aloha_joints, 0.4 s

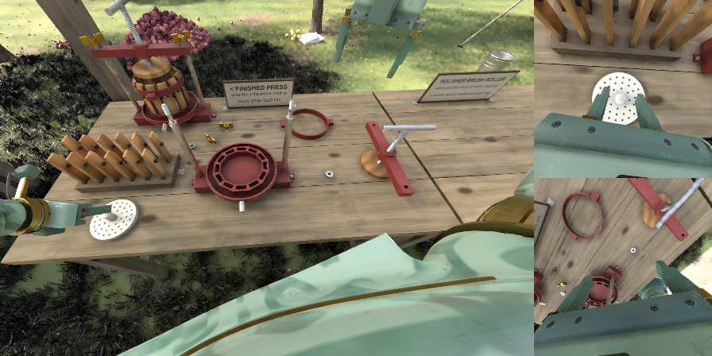R joints 139 61 -116 94 -113 123 -137, 470 -384 1137, -1 1 -100, -83 -56 0, 110. L joints 92 73 -107 114 80 -48 35, 498 324 883, 45 -23 -86, -46 -89 -1, 46. Torso joints 307. Base. Head -21 56. Camera 144 -26 1330, 52 -20 -83, -36 -93 0
[1.611, 1.279, -1.863, 1.984, 1.389, -0.845, 0.608, 0.41, 2.430, 1.065, -2.030, 1.639, -1.968, 2.148, -2.390, 1.00, 0.307, 0.000, 0.000, 0.000, -0.373, 0.982]

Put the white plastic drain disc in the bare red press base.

[1.500, 1.230, -1.877, 1.903, 1.273, -0.717, 0.606, 0.41, 2.430, 1.065, -2.030, 1.639, -1.968, 2.148, -2.390, 1.00, 0.307, 0.000, 0.000, 0.000, -0.373, 0.982]
